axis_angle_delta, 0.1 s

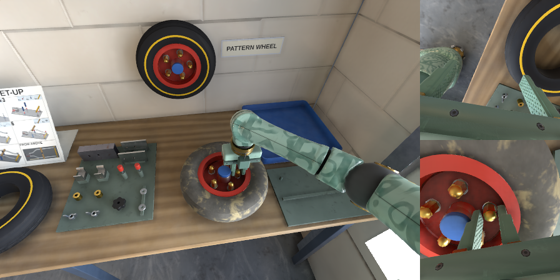R 481 -163 102, 0 0 -100, -4 -100 0, 24. L 318 553 200, -1 0 -100, 98 18 -1, 96. Base. Head -9 47. Camera 111 -12 674, 67 -10 -73, -15 -99 0

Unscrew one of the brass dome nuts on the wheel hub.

right position: 0.1 0.0 -0.2; gripper: 1.3
left position: 0.0 0.0 0.0
base: 0.0 0.0 0.0
head: -0.2 -0.1
